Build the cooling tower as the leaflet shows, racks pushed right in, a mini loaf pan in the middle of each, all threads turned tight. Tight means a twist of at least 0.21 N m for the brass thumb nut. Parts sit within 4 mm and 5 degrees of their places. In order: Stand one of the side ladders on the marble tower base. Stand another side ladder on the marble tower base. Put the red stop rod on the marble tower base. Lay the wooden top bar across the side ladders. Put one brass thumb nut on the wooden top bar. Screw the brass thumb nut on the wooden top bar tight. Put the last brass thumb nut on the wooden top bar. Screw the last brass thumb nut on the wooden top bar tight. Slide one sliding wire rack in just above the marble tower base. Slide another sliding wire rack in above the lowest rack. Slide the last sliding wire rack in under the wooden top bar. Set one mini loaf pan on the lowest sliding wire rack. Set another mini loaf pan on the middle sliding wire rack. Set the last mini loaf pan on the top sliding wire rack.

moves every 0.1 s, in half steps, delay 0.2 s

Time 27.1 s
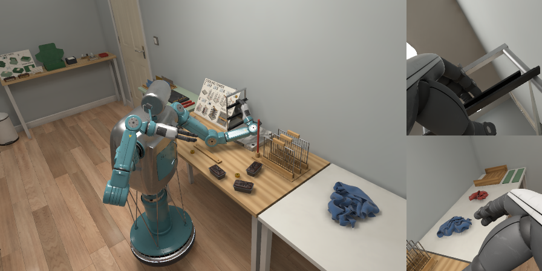C532 R469656511564549559568499427096t515488623i521606624m504606625e400689457 L543719695457509590506600493040t515479624i521424626m504424626e494750644

Li499510498m500511497
L500508502
L502492500495500497500i499510498m500512497e506496487
L507474495491500494500i500511498m500512497
L515460483481500485500
L520448474474500478500i500502500
L520432474471500475500i500495502m500495502
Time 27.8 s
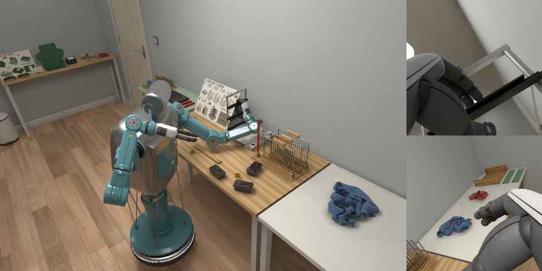C532 R469656511564549559568499427096t515488623i521606624m504606625e400689457 L545716695457514589509599488030t515479624i521434624m504434623e495748642

L518418478469502475500i500493502m500492502
L513406479469506475500i500494501
L499402484467510477500t500501500i500496500m500495501
L469406496467514477500
L439418509469516473500e507466458
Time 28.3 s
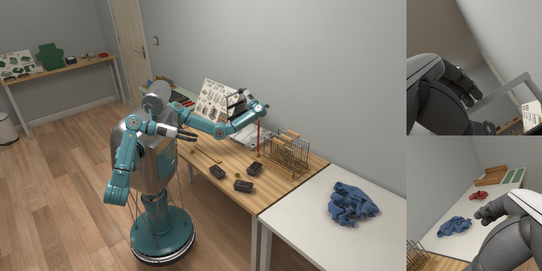C532 R469656511564549559568499427096t515488623i521606624m504606625e400689457 L549699688465544582528589464034t515479624i521429625m504429625e507730633

L413440524473508472500e500480467
L397464535479498473500t500501500i500499500m500499500
L392484542483490475500
L393498546485484474500e504508534
L395508548487480476500e506510546
